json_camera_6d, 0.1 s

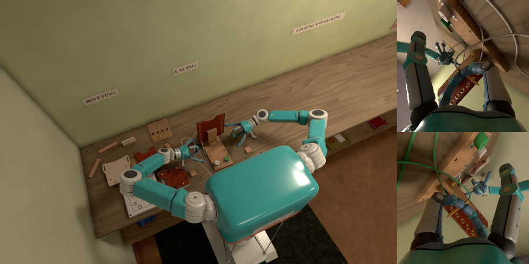R 200 21 1489, -83 53 16, -39 -35 -85, 0, tips 0 -6 111, 80 0 120, 0 7 111, -79 0 120. L 0 105 1453, 87 -12 47, -30 63 71, 0, tips 0 6 111, 80 0 119, 0 -6 111, -80 0 120. Base. Camera 1379, -5 -54 -84
{"right": {"position": [0.200, 0.021, 1.489], "rotation": [0.394, 0.770, -0.502, -0.390, -0.355, -0.850], "gripper": 0.000, "thumb": [0.000, -0.006, 0.111], "index": [0.080, 0.000, 0.120], "middle": [0.000, 0.007, 0.111], "ring": [-0.079, 0.000, 0.120]}, "left": {"position": [0.000, 0.105, 1.453], "rotation": [0.385, 0.765, -0.516, -0.299, 0.633, 0.714], "gripper": 0.000, "thumb": [0.000, 0.006, 0.111], "index": [0.080, 0.000, 0.119], "middle": [0.000, -0.006, 0.111], "ring": [-0.080, 0.000, 0.120]}, "base": [0.000, 0.000, 0.000]}

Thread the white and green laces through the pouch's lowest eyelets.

{"right": {"position": [0.195, 0.024, 1.489], "rotation": [0.390, 0.770, -0.504, -0.391, -0.357, -0.848], "gripper": 0.000, "thumb": [0.000, -0.002, 0.109], "index": [0.080, 0.000, 0.119], "middle": [0.000, 0.001, 0.108], "ring": [-0.079, 0.000, 0.120]}, "left": {"position": [0.004, 0.104, 1.454], "rotation": [0.391, 0.759, -0.521, -0.295, 0.640, 0.709], "gripper": 0.000, "thumb": [0.000, 0.003, 0.109], "index": [0.081, 0.000, 0.119], "middle": [0.000, -0.001, 0.108], "ring": [-0.080, 0.000, 0.119]}, "base": [0.000, 0.000, 0.000]}
